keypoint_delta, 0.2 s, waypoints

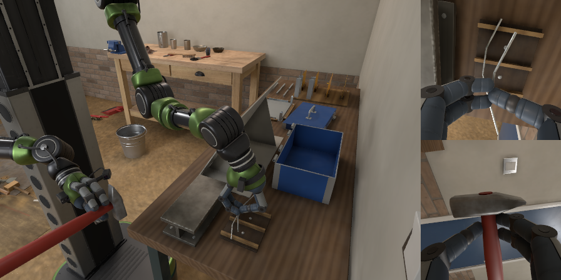R -238 392 400, 73 -12 -68, -9 -99 9, 14, tips 0 -17 145, 12 13 146, -12 14 146. L 67 482 476, -8 100 2, 91 8 -41, 0, tips 0 6 127, 12 -5 131, -12 -5 131. Base. Camera 551, -1 50 87, 100 2 0

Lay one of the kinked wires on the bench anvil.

R500500500498485501500513499t500527488i500476487m500477488 L431479497504500497503501494t500490493i500510494m500510494 B500500500
